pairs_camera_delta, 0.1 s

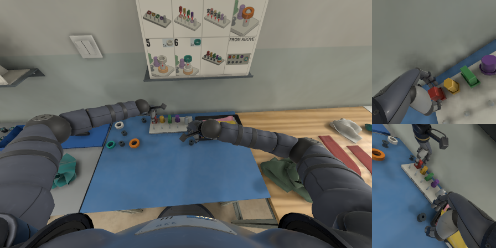R 38 67 659, 0 62 79, -37 -73 57, 48, tips 15 15 124, 24 78 126, 6 78 125, -10 40 66, -21 39 60. L -206 -36 806, 2 64 76, 12 76 -64, 36, tips 15 -21 124, 24 -72 125, 6 -72 125, -10 -41 63, -21 -39 57. Base. Head 0 52. Camera 658, 0 -62 -79

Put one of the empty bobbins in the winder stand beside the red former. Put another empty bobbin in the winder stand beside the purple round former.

R: position x=+0 y=+0 z=+0 thumb thumb_x=+0 thumb_y=+0 thumb_z=+0 index index_x=+0 index_y=+0 index_z=+0 middle middle_x=+0 middle_y=+0 middle_z=+0 ring ring_x=+0 ring_y=+0 ring_z=+0 little little_x=+0 little_y=+0 little_z=+0 | L: position x=+0 y=-4 z=-4 thumb thumb_x=+0 thumb_y=+0 thumb_z=+0 index index_x=-1 index_y=+0 index_z=+0 middle middle_x=+0 middle_y=+0 middle_z=+0 ring ring_x=+0 ring_y=+0 ring_z=+1 little little_x=+0 little_y=+0 little_z=+1 | base forward=+0 left=+0 turn_left=+0.0 | head pan=+0.1 tilt=+0.0
